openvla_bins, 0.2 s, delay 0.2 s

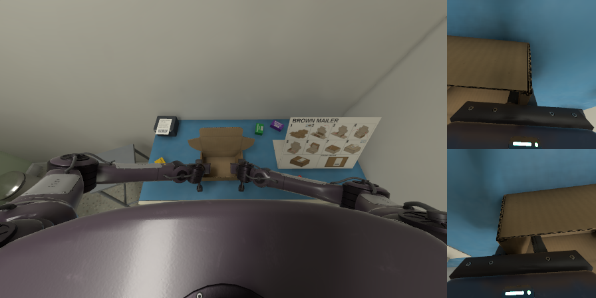R 88 90 827, -2 -4 100, -100 -1 -2, 37. L -120 91 831, -1 -6 100, -100 1 0, 9. Base. Camera 798, 0 -48 -88

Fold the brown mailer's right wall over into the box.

133 128 128 128 128 128 40 128 128 128 128 128 128 0 128 128 128
